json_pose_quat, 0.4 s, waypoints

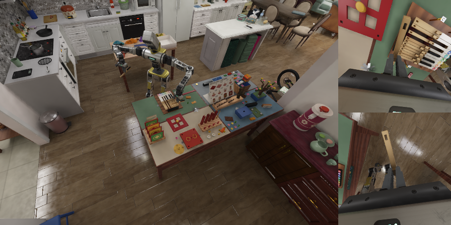R 350 -271 282, 0 0 -100, 0 -100 0, 8. L 419 497 180, -3 -4 -100, -48 -88 4, 9. Base. Camera 1457 843 1407, -55 -24 -80, -43 90 3
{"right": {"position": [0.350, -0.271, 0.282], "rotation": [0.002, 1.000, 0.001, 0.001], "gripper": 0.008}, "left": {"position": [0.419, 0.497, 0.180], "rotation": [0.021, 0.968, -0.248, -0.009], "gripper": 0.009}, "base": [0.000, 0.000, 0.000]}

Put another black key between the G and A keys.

{"right": {"rotation": [0.001, 1.000, 0.002, 0.002], "gripper": 0.000}, "left": {"position": [0.404, 0.442, 0.192], "rotation": [0.071, 0.995, 0.037, -0.065], "gripper": 0.000}}
